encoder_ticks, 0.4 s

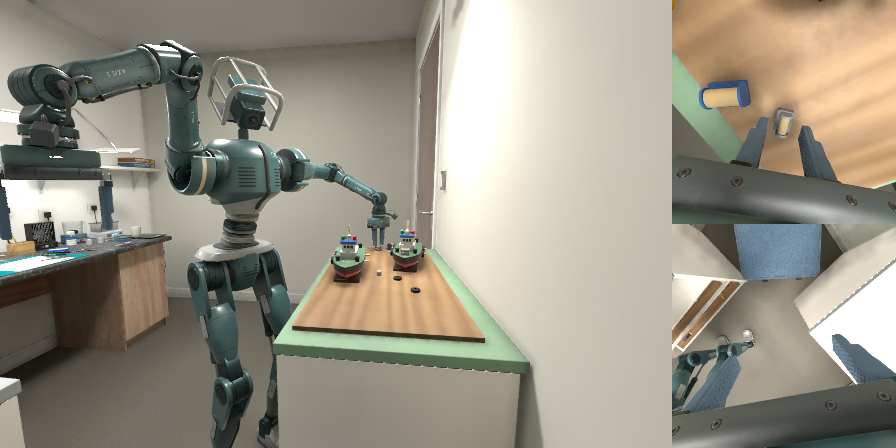R joints 138 15 122 86 31 62 109, 355 -579 264, 0 0 -100, 0 -100 0, 110. L joints 83 103 -108 102 -94 65 -12, 270 560 51, 0 0 -100, -19 -98 0, 37. Torso joints 460. Base. Camera 995 -687 330, -61 78 -13, 79 62 0
3621,2219,3439,3029,2406,2752,3292,110,2992,3219,819,3203,983,2792,1914,37,460,0,0,2048

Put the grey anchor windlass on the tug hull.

3621,2219,3439,3029,2406,2752,3292,110,2971,3195,790,3182,984,2741,1918,37,460,0,0,2048
